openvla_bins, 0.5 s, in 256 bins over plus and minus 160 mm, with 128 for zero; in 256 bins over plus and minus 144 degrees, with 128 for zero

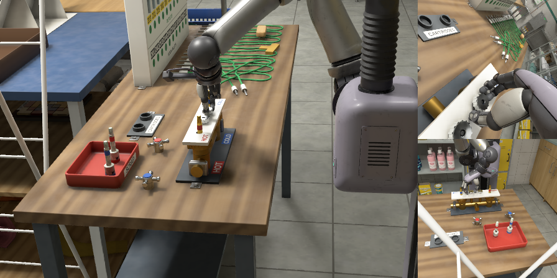R -3 -70 1462, 6 90 44, 11 -44 89, 29, tips 13 18 105, 20 60 105, 4 59 105, -8 36 49. Base. Camera 1495, -6 -89 -44

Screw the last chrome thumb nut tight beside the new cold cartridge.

129 128 128 124 78 103 100 128 128 128 128 128 128 128 129 129 128 127 132 128 128 128
